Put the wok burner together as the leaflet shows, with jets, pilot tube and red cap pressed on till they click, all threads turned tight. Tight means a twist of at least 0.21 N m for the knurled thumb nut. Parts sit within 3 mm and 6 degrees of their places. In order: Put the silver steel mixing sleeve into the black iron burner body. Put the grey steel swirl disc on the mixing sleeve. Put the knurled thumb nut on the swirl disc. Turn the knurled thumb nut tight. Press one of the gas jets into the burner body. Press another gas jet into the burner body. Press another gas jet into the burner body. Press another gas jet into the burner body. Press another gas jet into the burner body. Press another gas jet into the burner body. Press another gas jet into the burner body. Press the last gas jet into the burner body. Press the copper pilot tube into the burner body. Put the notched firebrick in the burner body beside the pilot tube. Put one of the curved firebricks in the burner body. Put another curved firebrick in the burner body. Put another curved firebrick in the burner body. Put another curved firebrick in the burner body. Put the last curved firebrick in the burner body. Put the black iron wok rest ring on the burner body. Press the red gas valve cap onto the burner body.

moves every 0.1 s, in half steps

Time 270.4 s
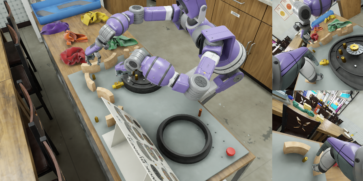C546 R428713509501600500400501501018t515523625i516570625m506543574r490540566e494672572 L477706469499600501577501436018t515476624i516430625m506456574r490459566e559680424

R480536470500510502500 L460500452498462500500
R490532490 L458498456500462500500
R496524496 L458498454500464500500
R500516500 L460500454498464500500
R500510500 L460500454498464500500e486488508
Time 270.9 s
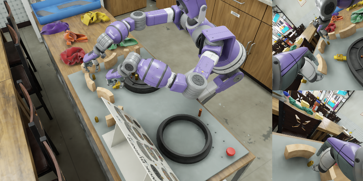C546 R426721505500600500400500505018t515523625i516570625m506543574r490540566e496676564 L466706455500600500594500467018t515476624i516430625m506456574r490459566e556679426

L458500452500464502500e486488508
L458500454500464502500
R500500500 L458500454498462500500
L460500454498462500500
L460502454500464500500
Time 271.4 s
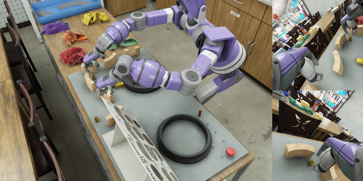C546 R426721505500600500400500505018t515523625i516570625m506543574r490540566e496677564 L455706442500600500600500502018t515476624i516430625m506456574r490459566e550676429

L458504452500464500500
L458508452498464500500
L460514456498464500500
L462524458498462502500
L468534464498464502500
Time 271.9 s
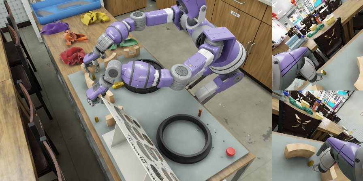C546 R426721505500600500400500505018t515523625i516570625m506543574r490540566e496677564 L444709429500600500593500536018t515476624i516430625m506456574r490459566e540676437

L476544472500470500500
L482548480500476500500
L490542490498486500500
L496528496498494500500e496506504
L498518500e498502502
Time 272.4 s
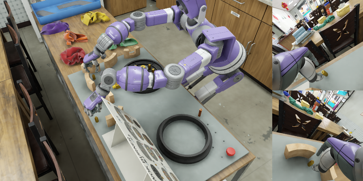C546 R426721505500600500400500505018t515523625i516570625m506543574r490540566e496677564 L440720424501600500585500553018t515476624i516430625m506456574r490459566e535679442

L498510500e504502500
hold
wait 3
L500500500
hold
hold
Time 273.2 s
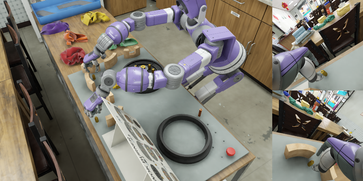C546 R426721505500600500400500505018t515523625i516570625m506543574r490540566e496677564 L440721424500600500585500553018t515476624i516430625m506456574r490459566e535679442

L502512500
L502524500
L502536498
L500542498500500502500t500497500i499501500
L500536500t500495500i499503500
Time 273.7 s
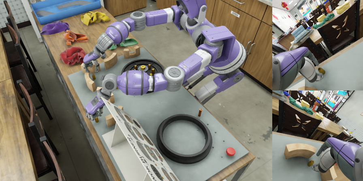C546 R426721505500600500400500505018t515523625i516570625m506543574r490540566e496677564 L440729424500600500585500553018t515476624i515430625m506456574r490459566e536683441

L500524500
L500514500t500496500i500504500
L500504500t500496500i500504500
Li500504500
Lt500496500i500504500
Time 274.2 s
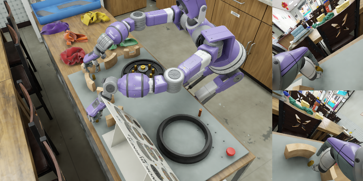C546 R426721505500600500400500505018t515523625i516570625m506543574r490540566e496677564 L440732424499600500585501553008t515469624i515435625m506456574r490459566e536685441

Lt500496500i501504500
Lt500496500i501504500
Lt500499500i500501500
Lt501490497i501510497m500500499r500500499
Lt502479492i503520492m500500497r500500497
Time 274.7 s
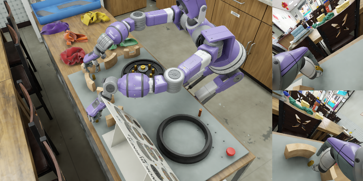C546 R426721505500600500400500505018t515523625i516570625m506543574r490540566e496677564 L440732424499600500585501553005t515467625i515437625m506456574r490459566e536684441

Lt503473488i505527488
Li505526489m500500497r500500497
Lt503474489i505526489m500500497r500500497
L500496500m500500497
L500480500i505527488m500500497r500500497
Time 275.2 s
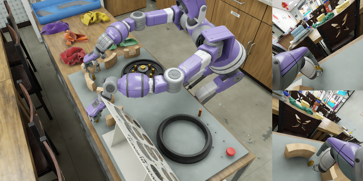C546 R426721505500600500400500505018t515523625i516570625m506543574r490540566e496677564 L440732424500600500585501553003t516465624i515439625m506456569r490459561e536684441

L502458502
L510434510500510500500m500500497r500499497
L522422522500522498500
L542434542500532500500e542472458
L561454561502536500500m500500497r500499498
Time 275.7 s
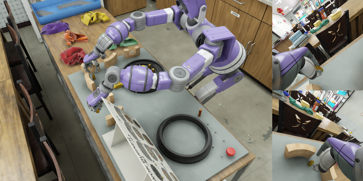C546 R426721505500600500400500505018t515523625i516570625m506543574r490540566e496677564 L445716429499600499592501540003t516465624i516439625m506456566r490458558e542678435

L571480569502538498500
L573494575500538498500
L573500577500538498500
L575502577502540498500
L575502575502540498500e550500474
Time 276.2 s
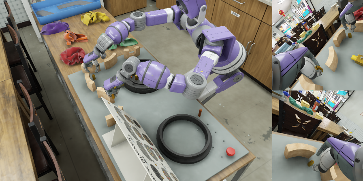C546 R426721505500600500400500505018t515523625i516570625m506543574r490540566e496677564 L464713449499600499600501506003t516465624i516439625m507456563r490457556e558679425

L575502575502538498500e542496480
L573500577502538498500
L573502575502538498500
L573502575502538498500
L573502575502538498500
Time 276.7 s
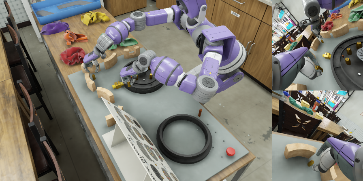C546 R426721505500600500400500505018t515523625i516570625m506543574r490540566e496676564 L484713470499600499595500470003t516465624i516439625m507456563r490457556e568679420

L573504577502538498500
L571508575502538498500e514498494
L559514561500530498500
L546520546500520498500
L526524530502512500500
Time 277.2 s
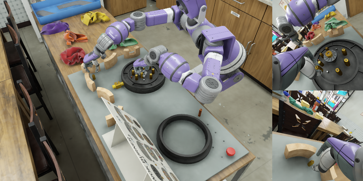C546 R426721505500600500400500505018t515523625i516570625m506543574r490540566e496677564 L501715487500600499583500444003t516465624i516439625m507456563r490457556e571680419

L512524514
L504518504
L500512500
hold
hold
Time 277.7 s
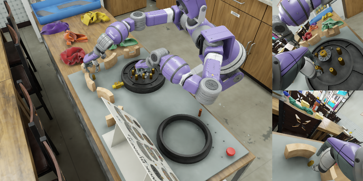C546 R426721505500600500400500505018t515523625i516570625m506543574r490540566e496677564 L502720489500600500582500442003t516465624i516439625m507456563r490457556e571682419

Lt504474489m500499499
hold
hold
hold
hold
L502502500
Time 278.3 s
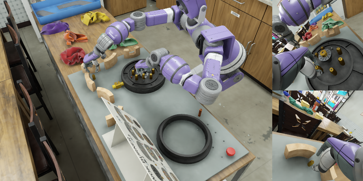C546 R426721505500600500400500505018t515523625i516570625m506543574r490540566e496677564 L502720489500600500582500442003t516465624i516439625m507455562r490457556e571682419

L504504498502500504500
L504508496502500506500
L502508496
L500508500
L500510500
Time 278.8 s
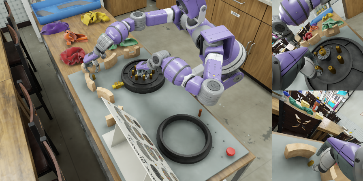C546 R426721505500600500400500505018t515523625i516570625m506543574r490540566e496677564 L503722488497600501582503442003t516465624i516439625m507455562r490457556e574683419

L500510500
L500508500
L500508500
L500510500
L500508500
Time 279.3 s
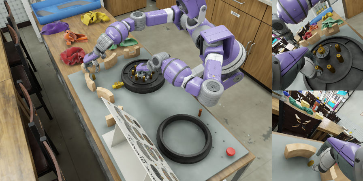C546 R426721505500600500400500505018t515523625i516570625m506543574r490540566e496677564 L503724488497600501582503442003t516465624i516439625m507455562r490457556e574684419

hold
L500500500
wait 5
L502510500t505469485i505531485
L502520500t508457474i509542473m500500501
L502528500t508456473i509543472
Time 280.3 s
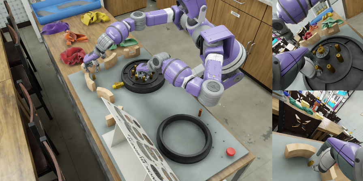C546 R426721505500600500400500505018t515523625i516570625m506543574r490540566e496677564 L503725488496600501582504442002t516464624i516439625m507455563r490457556e574684419

L502536500t506456472i509544471
L500536498
L500528500
L498512500
L498496502
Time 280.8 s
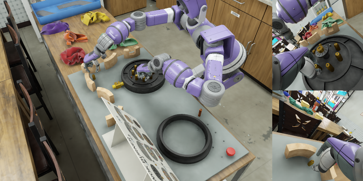C546 R426721505500600500400500505018t515523625i516570625m506543574r490540566e496677564 L503726488496600501582504442001t516461622i515436625m507455563r490457556e575684418

L498492502
L498490502
L498490502
hold
L498490502
hold
R500502500 Lt504467482i507537481m500500499
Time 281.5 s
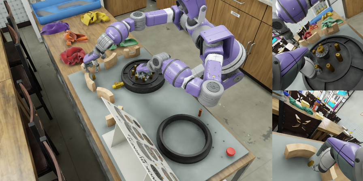C546 R426721505500600500400500505018t515523625i516570625m506543574r490540566e496677564 L503725488497600501582503442001t516462623i516436625m507455563r490457556e574684419

R500512500 L498492502t501488496i502514496m500500499
R500524500 Lt500501500i500499500m500500501
R500534500500498500500 Li500498500m500500501
R502540500t500504500i499498500 Lt500500499i500497500
R500536500t500506500i499496500 Lt500500499i500497500
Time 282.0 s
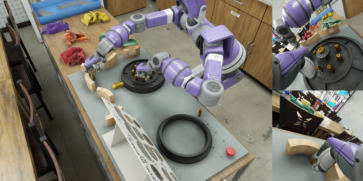C546 R426728504500600500400500504018t515524625i515570625m506543574r490540566e496681565 L503724488497600501582503442006t516465623i516435625m507455564r490457556e574684419

R500526500 L500496500t500502499i500496500
R500514500t500505500i500495500 L500482500t500502499i500498500
Rt500505500i500495500 L502464498i500501500
Ri500495500 L516450486t500503500m500501502r500501502
Rt500505500i500495500 L532442472500500498500t500506501m500501505r500501505
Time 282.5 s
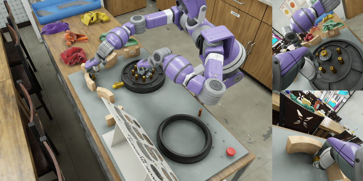C546 R425732505500600500400500504006t515532625i515563626m506543574r490540566e496683565 L505715486497600501582503442009t516468622i516433625m507455565r490458557e575681418

Rt500499500i501495500 L554458452t500506502i499500500m500502507r500501505
Rt501505499i501495499 L573480439500500498500m500502505r500501506
Rt501515495i502487495m500500498r500500498 L579496433m500501504r500501505
Rt503525491i504480492m500500497r500500497 L581500431500500496500r500501504
Rt503527489i504477490 L579500433m500500502
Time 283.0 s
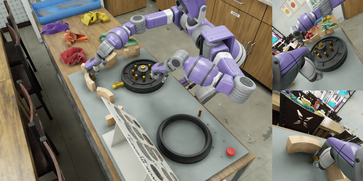C546 R426732505500600500400500504003t515534624i517561625m506544572r490540564e496683565 L525711470498600501582502442014t515474624i515433625m507458572r490460565e604678417

Rt503527489i504476490m500500497r500500497 L577500433m500500502r500500501e622496527
Ri503475489m500500497r500500497 L579502433498500498500r500500501
Rt503522491i503478491m500500497 L579500433498500496500m499499502
Rt502514495i502487495m500500497r500500497 L579500433
Rt502512496i502488496m500500497 L579500431
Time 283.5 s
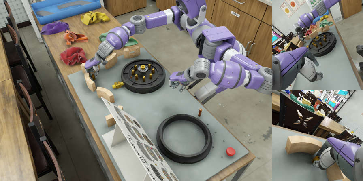C546 R425732505500600500400500504003t515534624i515561625m506544568r490540560e496683565 L547711451500600500582501443014t515474624i515432625m506457574r490460566e635677428

Rm500500497r500501497 L579500431e576512553
Rt502513496m500500497 L579502431e558516548
L577504433e548514544
Rm500501497r500501498 L573506437e538512538
L558512446
